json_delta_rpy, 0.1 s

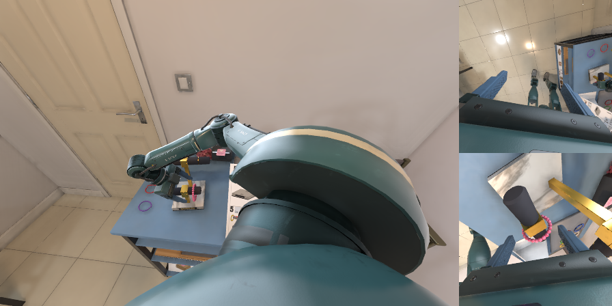R 426 -319 128, -34 -45 -83, 41 -86 30, 88. L 527 218 500, 0 0 -100, 0 -100 0, 110. Base. Head -59 40. Camera 73 -73 644, 39 -66 -64, -86 -51 0

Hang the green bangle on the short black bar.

{"right": {"position": {"x": -4.2, "y": -3.4, "z": 7.6}, "rotation": {"roll": 0.2, "pitch": -2.2, "yaw": -3.6}}}
